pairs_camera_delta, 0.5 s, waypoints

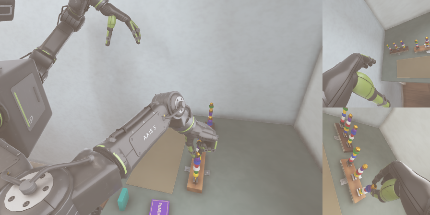R 114 140 579, 4 88 47, 92 -22 34, 4, tips 11 33 125, 18 59 126, 7 45 77, -10 41 68, -21 40 61. L -149 -256 722, 3 88 47, -97 14 -20, 96, tips 15 12 123, 21 -106 124, 4 -106 125, -13 -107 122, -28 -104 102. Base. Camera 544, -4 -88 -47

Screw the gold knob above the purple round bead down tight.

R: position x=+0 y=+0 z=+0 rotation rx=-0.1 ry=+0.0 rz=+0.0 grip=+7 thumb thumb_x=+4 thumb_y=-5 thumb_z=+0 index index_x=-3 index_y=+5 index_z=+0 middle middle_x=+0 middle_y=+0 middle_z=-1 ring ring_x=+0 ring_y=+0 ring_z=+1 little little_x=+0 little_y=+0 little_z=-1 | L: position x=+0 y=+0 z=+0 rotation rx=-0.1 ry=+0.0 rz=+0.0 | base forward=+0 left=+0 turn_left=+0.0
